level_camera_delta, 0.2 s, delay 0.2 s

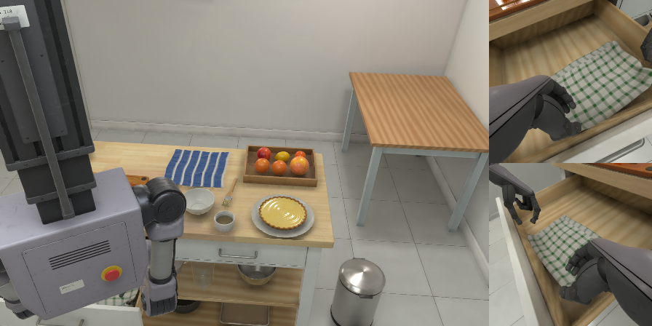R -449 1358 1032, -30 73 -62, -56 39 73, 30, tips 15 24 125, 23 70 125, 5 69 125, -11 40 66, -27 37 59. L -692 1357 1032, 27 85 -45, -7 -45 -89, 26, tips 15 -26 125, 22 -68 126, 5 -68 126, -11 -40 66, -27 -38 60. Base. Camera 1452, 1 58 81, 100 -2 0

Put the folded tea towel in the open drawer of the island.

R504500521509499496500t500500500i500500500m500500500r500500500l500500500 L495500520511504502501t500500500i500500500m500500500r500500500l500500500 B500500500
